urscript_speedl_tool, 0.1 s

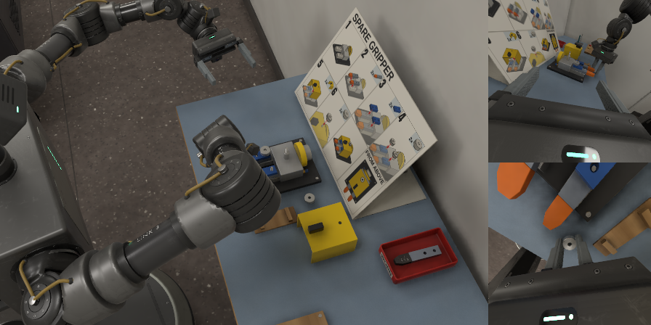R -75 1173 646, 0 100 0, 95 0 -32, 24. L -82 1068 985, 51 12 -85, -85 -5 -52, 110. Base. Camera 1190, -4 84 55, 100 5 0

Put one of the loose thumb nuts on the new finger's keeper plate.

speedl(in_tool([0.027, 0.015, -0.181, 0.00, 0.00, -0.39]), a=5) # right
rq_move(255) # right
speedl(in_tool([0.000, 0.000, 0.000, 0.00, 0.00, 0.00]), a=5) # left
rq_move(0) # left
set_base([0.000, 0.000, 0.00])
